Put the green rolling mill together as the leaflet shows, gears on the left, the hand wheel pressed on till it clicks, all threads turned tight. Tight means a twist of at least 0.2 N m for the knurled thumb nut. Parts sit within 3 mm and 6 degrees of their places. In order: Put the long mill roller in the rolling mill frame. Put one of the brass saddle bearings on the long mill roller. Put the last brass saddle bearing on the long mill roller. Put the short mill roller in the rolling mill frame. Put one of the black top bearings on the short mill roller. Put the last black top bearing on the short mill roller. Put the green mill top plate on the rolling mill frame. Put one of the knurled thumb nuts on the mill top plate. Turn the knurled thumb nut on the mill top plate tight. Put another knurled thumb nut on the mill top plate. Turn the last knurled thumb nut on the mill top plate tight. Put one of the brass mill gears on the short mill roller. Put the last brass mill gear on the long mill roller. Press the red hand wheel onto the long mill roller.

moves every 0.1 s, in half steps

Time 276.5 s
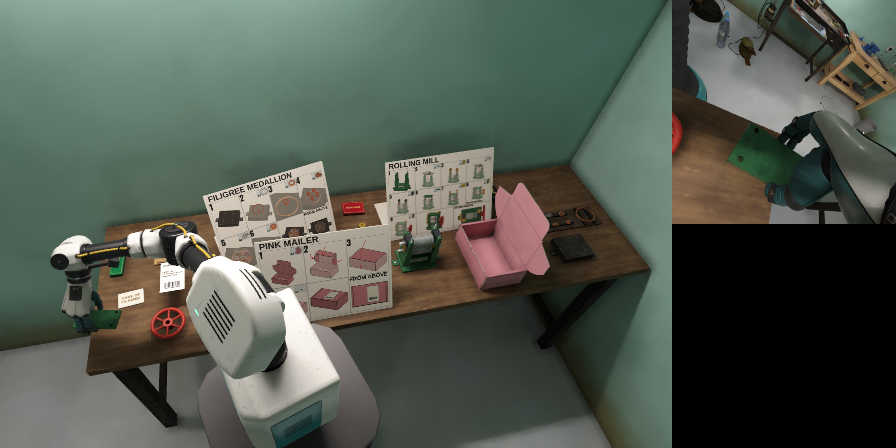C551 R332802399501600500496500400053t515513624i524580625m506581625r490541557l479541552e407736419

R455432509501540497500t502520497i499491499r499501499l500501499
R457432508502540499500
R457432508500540500500
R459432511500540500500r500502499
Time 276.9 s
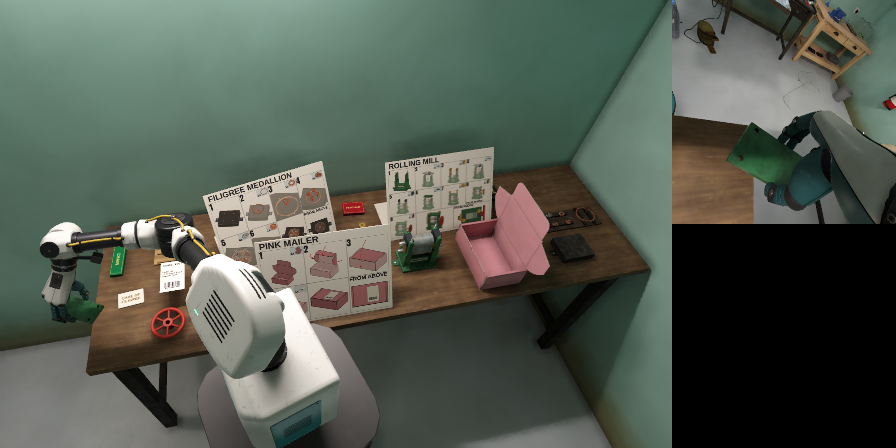C551 R323790401502600500469501405053t515513624i524581625m506581625r490542556l478542551e405730421

R459430511500540500500
R459430511502540499500
R460430508500540500500
R462432509500540500500
